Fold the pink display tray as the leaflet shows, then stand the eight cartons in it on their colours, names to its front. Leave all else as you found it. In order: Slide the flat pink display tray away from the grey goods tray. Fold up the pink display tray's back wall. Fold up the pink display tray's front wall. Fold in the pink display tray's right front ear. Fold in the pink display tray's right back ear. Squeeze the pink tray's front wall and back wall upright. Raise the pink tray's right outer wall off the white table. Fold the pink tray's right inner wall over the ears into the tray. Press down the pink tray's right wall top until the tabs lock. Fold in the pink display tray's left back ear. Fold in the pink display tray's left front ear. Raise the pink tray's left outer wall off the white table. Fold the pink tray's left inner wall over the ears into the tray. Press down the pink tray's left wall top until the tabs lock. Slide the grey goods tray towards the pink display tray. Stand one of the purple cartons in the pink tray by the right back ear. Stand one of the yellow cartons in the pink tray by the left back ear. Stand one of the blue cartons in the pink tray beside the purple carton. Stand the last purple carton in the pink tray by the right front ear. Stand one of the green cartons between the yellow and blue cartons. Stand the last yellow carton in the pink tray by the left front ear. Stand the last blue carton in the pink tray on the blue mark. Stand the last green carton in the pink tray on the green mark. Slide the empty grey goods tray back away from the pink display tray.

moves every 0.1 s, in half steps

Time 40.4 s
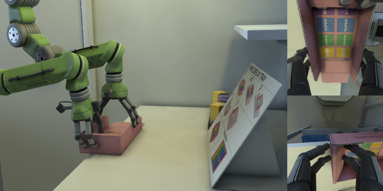C513 R457594502516598512520485597034t518480645i518529645m482525645r482481644e371540499 L474589539500600499403500524126t518576645i518427646m482427646r482575645e408533578

R494510490494500502500r500501500
hold
Rm500495499 Lt500475506
hold
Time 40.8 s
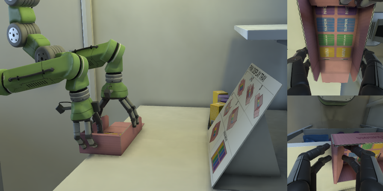C513 R457594502515598510520487597034t518480645i518529646m482525645r482482644e371540499 L474589539500600499403500524126t519576645i518427646m482427646r482576645e408533578

R498500500500500500500 L498500500500500500500
hold
R498502496 Lt500474506
hold
